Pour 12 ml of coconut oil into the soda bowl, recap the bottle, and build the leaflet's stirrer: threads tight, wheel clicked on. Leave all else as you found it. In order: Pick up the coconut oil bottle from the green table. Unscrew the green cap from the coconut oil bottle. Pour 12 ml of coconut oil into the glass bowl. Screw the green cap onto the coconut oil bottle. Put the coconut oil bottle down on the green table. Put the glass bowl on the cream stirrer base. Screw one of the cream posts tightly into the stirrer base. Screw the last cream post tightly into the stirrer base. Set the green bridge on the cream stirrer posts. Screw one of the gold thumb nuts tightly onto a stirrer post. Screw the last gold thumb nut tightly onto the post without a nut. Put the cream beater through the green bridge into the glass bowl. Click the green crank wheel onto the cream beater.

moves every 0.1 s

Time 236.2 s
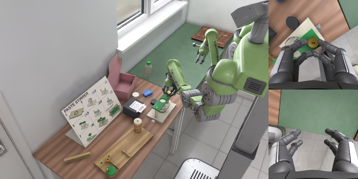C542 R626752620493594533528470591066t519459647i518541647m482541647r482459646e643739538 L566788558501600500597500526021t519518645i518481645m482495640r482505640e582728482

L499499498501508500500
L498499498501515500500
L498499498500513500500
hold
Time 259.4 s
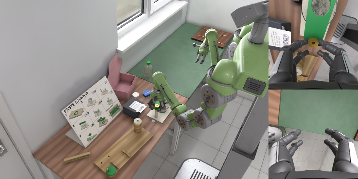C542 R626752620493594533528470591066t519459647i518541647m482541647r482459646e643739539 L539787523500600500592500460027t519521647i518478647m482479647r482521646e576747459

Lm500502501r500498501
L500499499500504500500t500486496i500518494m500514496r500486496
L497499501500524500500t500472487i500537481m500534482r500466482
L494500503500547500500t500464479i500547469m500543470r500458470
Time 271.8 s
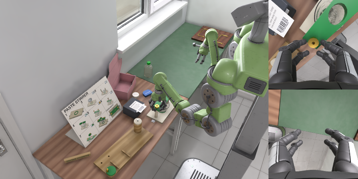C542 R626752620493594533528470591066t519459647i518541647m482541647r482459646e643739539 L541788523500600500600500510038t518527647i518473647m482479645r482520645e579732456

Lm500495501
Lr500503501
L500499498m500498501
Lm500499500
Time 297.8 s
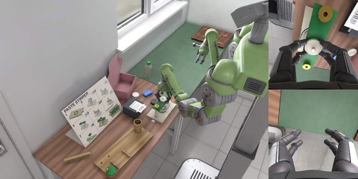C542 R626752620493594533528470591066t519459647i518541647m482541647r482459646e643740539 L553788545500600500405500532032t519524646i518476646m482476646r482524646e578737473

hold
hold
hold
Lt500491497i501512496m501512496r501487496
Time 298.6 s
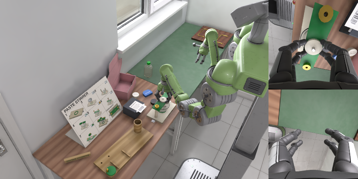C542 R626752620493594533528470591066t519459647i518541647m482541647r482459646e643740539 L553788545500600500405500532036t519526647i518475646m482475646r482526646e578737473

L500500499t500502500i500497500m500497500r500502500
Lt499509500i500491500m500490500r500508500
Lm500489500r500510500
Lm500489500r500509500
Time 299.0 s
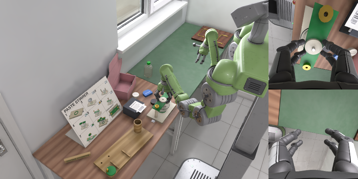C542 R626752620493594533528470591066t519459647i518541647m482541647r482459646e643740539 L553788545500600500405500532049t518533647i518468646m482468646r482532646e578737473

Lt500502500m500491500r500503500
hold
Lm500499500
Lm500503500
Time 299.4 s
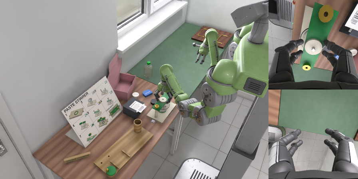C542 R626752620493594533528470591066t519459647i518541647m482541647r482459646e643740539 L553789545500600500405500532054t518535647i518465646m482460646r482536646e578737473

Lm500504500
hold
hold
hold
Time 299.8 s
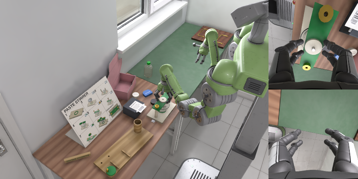C542 R626752620493594533528470591066t519459647i518541647m482541647r482459646e643740539 L553789545500600500405500532054t518535647i518465646m482464646r482535646e578737473

hold
L500496498
L500492498
L500486498
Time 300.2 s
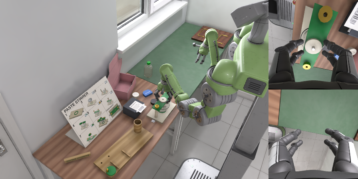C542 R626752620493594533528470591066t519459647i518541647m482541647r482459646e643740539 L552787545500600500405500532054t518535647i518465646m482464646r482535646e578736473

L500482498
L496479493502501501500
L490481486503501502500t500503500i500497500m500498500r500503500
L482487475505502503500
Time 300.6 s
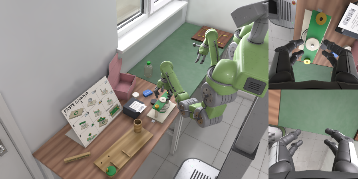C542 R626752621493594533528470591066t519459647i518541647m482541647r482459646e643740539 L551780542499600502406498533055t518536647i518465646m482464646r482536646e578735471

L476494467507502504500
L470499461509503505500
L466501459509503507500
L465503458507503508500
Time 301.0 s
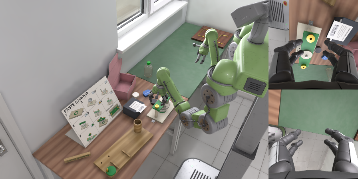C542 R626752620493594533528470591066t519459647i518541647m482541647r482459646e643740539 L538778528492599514408487536059t518538647i518463646m482462646r482538646e579741456

L466503459506502509500
L465503459505502509500
L465503460503502509500
L465503459501502508500
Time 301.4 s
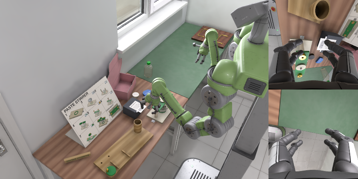C542 R626752620493594533528470591066t519459647i518541647m482541647r482459646e643740539 L523780512481596522411474537060t518538647i518463646m482462646r482538646e583745443

L465502459499502508500
L465503459497502507500
L465503460496502506500
L466504459495502504500
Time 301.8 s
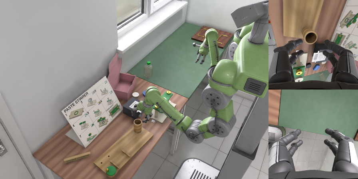C542 R626752620493594533528470591066t519459647i518541647m482541647r482459646e643740539 L509781496473594521415467541060t518538647i518463646m482462646r482538646e584746439

L467503459495501504500
L468503458495501503500
L468504457494502503500
L469505456494502502500
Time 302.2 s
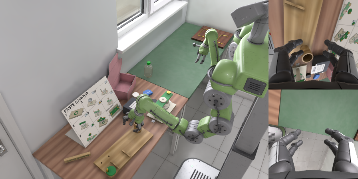C542 R626752620493594533528470591066t519459647i518541647m482541647r482459646e643740539 L495782479470594515418466546060t518538647i518463646m482462646r482538646e581746438

L471506456494502501500
L472506456493502499500
L473506455493502496500
L474507454493502494500
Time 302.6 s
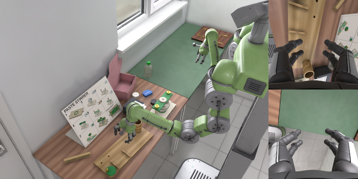C542 R626752620493594533528470591066t519459647i518541647m482541647r482459646e643740539 L483785460472596508419472551060t518538647i518463646m482462646r482538646e573744438

L476508452494502493500
L478509451495502492500
L480509451496502490500
L482510451497502490500
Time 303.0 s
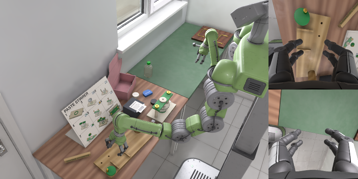C542 R626752620493594533528470591066t519459647i518541647m482541647r482459646e643740539 L473789441484599502418486555060t518538647i518463646m482462646r482538646e559739435

L485510452497502490500
L488508458498502491500
L492506468499502493500
L496504480500502495500
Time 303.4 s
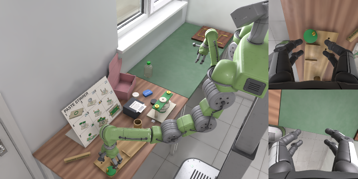C542 R626752620493594534528470591066t519459647i518541647m482541647r482459646e643740539 L468793425497600500418497558060t518538647i518463646m482462646r482538646e546733429

L498502489
L500500495
hold
hold
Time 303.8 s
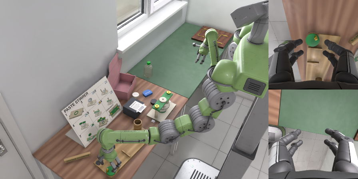C542 R626752620493594534528470591066t519459647i518541647m482541647r482459646e643740539 L467794420500600500419500559060t518538647i518463646m482462646r482538646e544732428

hold
hold
hold
hold
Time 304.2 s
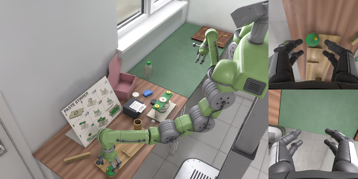C542 R626752620493594534528470591066t519459647i518541647m482541647r482459646e643740539 L467794420500600500419500559060t518538647i518463646m482462646r482538646e544732428

hold
L501499501
hold
hold
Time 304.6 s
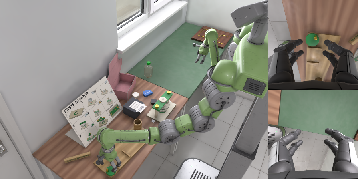C542 R626752620493594534528469591066t519459647i518541647m482541647r482459646e643740539 L467794421500600500419500559060t518538647i518463646m482462646r482538646e544732428

hold
L502504500500502499500
L503511500500505499500
L503521500500507500500
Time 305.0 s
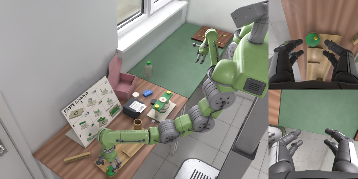C542 R626752620493594534528470591066t519459647i518541647m482541647r482459646e643740539 L468796421501600500421501561060t518538647i518463646m482462646r482538646e544733428

L502527499500507500500
L502527499
L501524500500502501500
L501517500
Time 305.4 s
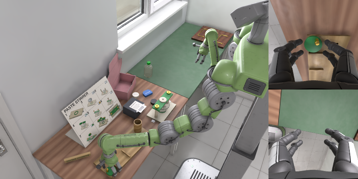C542 R626752620493594534528470591066t519459647i518541647m482541647r482459646e643740539 L468806421501600500425501566060t518538647i518463646m482462646r482538646e544735428

L501509500
L501503499
hold
hold
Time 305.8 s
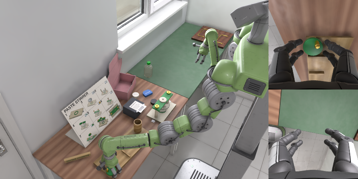C542 R626752620493594534528470591066t519459647i518541647m482541647r482459646e643740539 L468810421500600500426500567060t518538647i518463646m482462646r482538646e544735428

Lt500497500i500503500m500502500r500497500
Lt500492500i500508500m500508500r500492500
Lt500488500i500512500m500512500r500488500
Lt500488500i500512500m500512500r500488500
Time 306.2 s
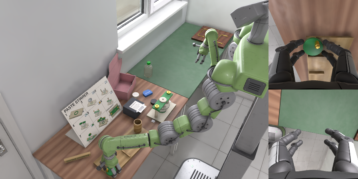C542 R626752620493594534528470591066t519459647i518541647m482541647r482459646e643740539 L468810421500600500426500567047t518531647i518468646m482468646r482532646e544735428

Lt500499500i500501500m500501500r500499500
Lt500487495i500520494m500519494r500481494
Lt500473488i500539482m500538483r500462483
L501500500t500464483i500550472m500549473r500451473
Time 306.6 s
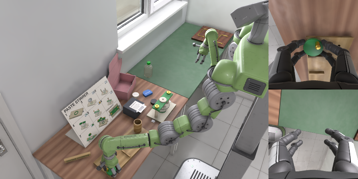C542 R626752620493594534528470591066t519459647i518541647m482541647r482459646e643740539 L468810421500600500426500567041t519528646i518471646m482471646r482529646e544735428

hold
Li500548474m500547475r500453475
hold
hold
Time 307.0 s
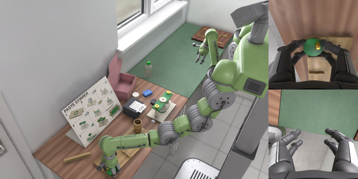C542 R626752620493594534528470591066t519459647i518541647m482541647r482459646e643740539 L468810421500600500426500567038t520527645i518472645m482472645r482528645e544735428

L501496500
L501493500
L502488502
L504484506500500501500
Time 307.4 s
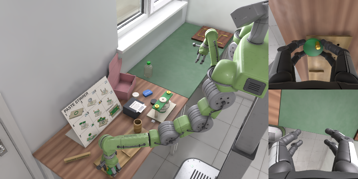C542 R626752620493594534528469591066t519459647i518541647m482541647r482459646e643740539 L468808421500600500425500567038t520527645i518472645m482472645r482528645e545735428

L508482515500500504500
L513483525500500506500
L518485536500500509500
L522486544501500510500
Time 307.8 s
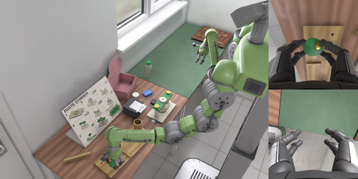C542 R626752620494594534528469591066t519459647i518541647m482541647r482459646e643740539 L472801431492600500426494567038t520527645i518472645m482472645r482528645e555739432

L525488548502500511500
L525487549503500510500
L526488548505500509500
L525487548506500508500
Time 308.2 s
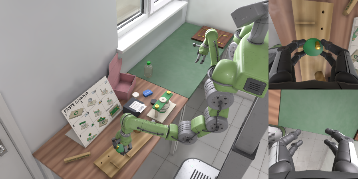C542 R626752620494594534528470591066t519459647i518541647m482541647r482459646e643740539 L482795451477597503428481566038t520527645i518472645m482472645r482528645e572745436

L526487547506501507500
L526486546506501505500
L526486546506501503500
L526485546506501501500
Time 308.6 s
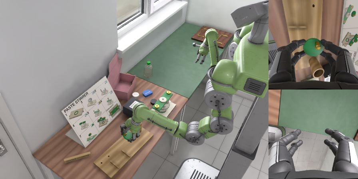C542 R626752620493594534528470591066t519459647i518541647m482541647r482459646e643740539 L493790470469595511430470565038t520526645i518472645m482472645r482528645e582746437

L527486545505501499500
L529486545505501497500
L529486544505501497500
L530487544505501496500
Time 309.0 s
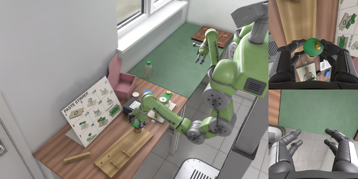C542 R626752620493594533528470591066t519459647i518541647m482541647r482459646e643740539 L504784489471594517430467563038t520526645i518472645m482472645r482528645e584746438

L530489544504501496500t498467485i501548474m501547475r501454475
L531489544504501495500i501548474m501547475r501454475
L532490543502501494500i501548474m501547475r501454475
L533491543500501493500i501548474m501547475r501454475
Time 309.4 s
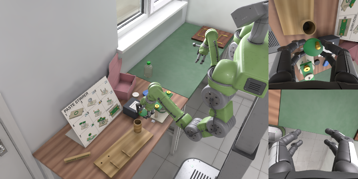C542 R626752620493594533528470591066t519459647i518541647m482541647r482459646e643740539 L518780508477595521429469563039t519527645i518472645m482472645r482528645e583745442

L534492543498501492500i501548474m501547475r501454475
L535493542497501491500i501548474m501547475r501454475
L536495541495501491500i501548474m501547475r501454475
L537497540493501492500i501548474m502547475r502454475
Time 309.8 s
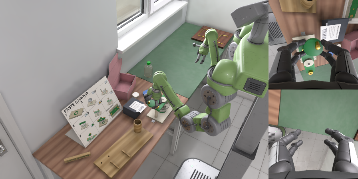C542 R626752620493594533528470591066t519459647i518541647m482541647r482459646e643740539 L532777525488598516426481565038t519527645i518472645m482472645r482528645e579741454

L538498539492500492500i502548474m502547475r502454475
L537499538492500493500i502548474m502547475r502454475
L532501532493500494500i502548474m502547475r502454475
L526501524494500496500i502548474m502547475r502454475
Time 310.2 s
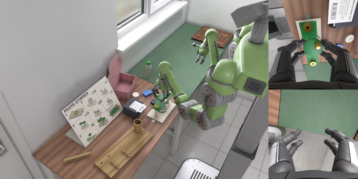C542 R626752620493594533528470591066t519459647i518541647m482541647r482459646e643740539 L547778541498600504425496566038t519527645i518472645m482472645r482528645e577734469

L517500514496500497500i502548474m502547475r502454475
L509500507i502548474m502547475r502454475
L504500502500500499500i502548474m502547475r502454475
Li502548474m502547475r502454475
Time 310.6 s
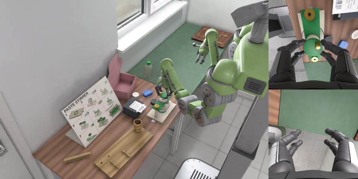C542 R626752620493594533528470591066t519459647i518541647m482541647r482459646e643740539 L552778545500600500425500566038t519527645i518472645m482472645r482528645e577732474

Li502548474m502547475r502454475
Li502548473m502547474r502454475
Li502548473m502547474r502454475
Li502548474m502547475r502454475
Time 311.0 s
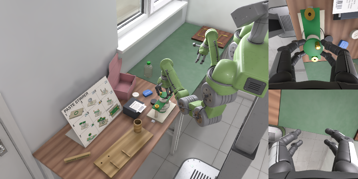C542 R626752620493594533528470591066t519459647i518541647m482541647r482459646e643740539 L552778545501600500425501566038t519527645i518472645m482472645r482528645e577732474

Li502548474m502547475r502454475
Li502548473m502547474r502454475
L500499497i502548473m502547474r502454475
Li502548473m502547474r502454475
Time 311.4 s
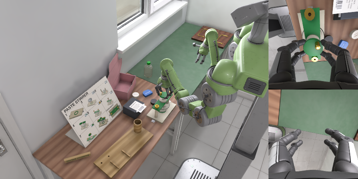C542 R626752620493594533528470591066t519459647i518541647m482541647r482459646e643740539 L552778545501600500425501566038t519527645i518472645m482472645r482528645e577732474

Li502548473m502547474r502454475
L500499498i502548473m502547474r502454475
Li502548473m502547474r502454475
Li502548473m502547474r502454475
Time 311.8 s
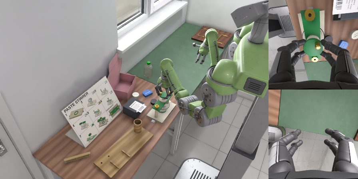C542 R626752620493594533528470591066t519459647i518541647m482541647r482459646e643740539 L552778545500600500425501566038t519527645i518472645m482472645r482528645e577732474

L500500499i502548473m502547474r502454475
L500502498i502548473m502547474r502454475
L500504498i502548473m502547474r502454475
L501506498500500501500i502548473m502547474r502454475
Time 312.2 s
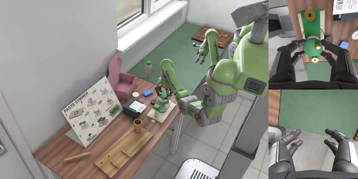C542 R626752620493594533528470591066t519459647i518541647m482541647r482459646e643740539 L552779545501600500425501566038t519527645i518472645m482472645r482528645e577733474

L501507499i502548473m502547474r502454475
L501507499i502548473m502547474r502454475
L500507499i502548473m502547474r502454475
L500506499i502548473m502547474r502454475
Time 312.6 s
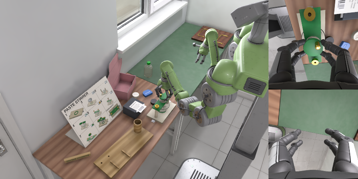C542 R626752620493594533528470591066t519459647i518541647m482541647r482459646e643740539 L552782545500600499425500566038t519527645i518472645m482472645r482528645e578734473

L500505498i502548473m502547474r502454475
L500503498i502548473m502547474r502454475
Li502548473m502547474r502454475
Li502548473m502547474r502454475
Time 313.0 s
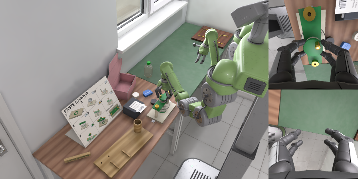C542 R626752620493594533528470591066t519459647i518541647m482541647r482459646e643740539 L552784545500600500425500566038t519527645i518472645m482472645r482528645e578735473

Li502548473m502547474r503454475
Li502548473m503547474r503454475
Li503548473m503547474r503454475
L500501499i503548473m503547474r503454475
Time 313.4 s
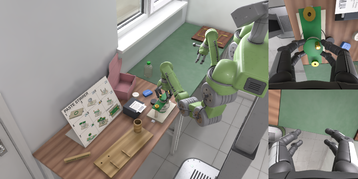C542 R626752620493594533528470591066t519459647i518541647m482541647r482459646e643740539 L552784545500600500425500566038t519527645i518472645m482472645r482528645e578735473

L500502499i503548473m503547474r503454475
L500504498i503548473m503547474r503454475
L501507498i503548473m503547474r503454475
L501510498i503548474m503547475r503454475
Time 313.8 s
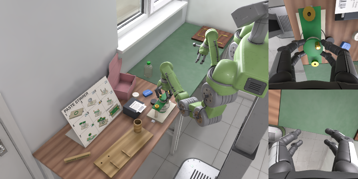C542 R626752620493594534528470591066t519459647i518541647m482541647r482459646e643740539 L552784545500600500425500566038t519527645i518472645m482472645r482528645e578735473

L501513497i503547474m503546475r503454475
L501516497
L501518496
L500518496
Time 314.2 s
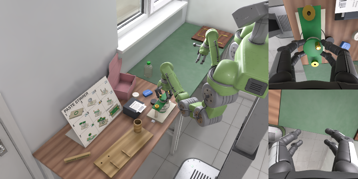C542 R627752620493594534528470591066t519459647i518541647m482541647r482459646e643740539 L552784545499600501425499566038t519527645i518472645m482473645r482528645e578735473

L500519496
L500518496
L500517496
L500514497
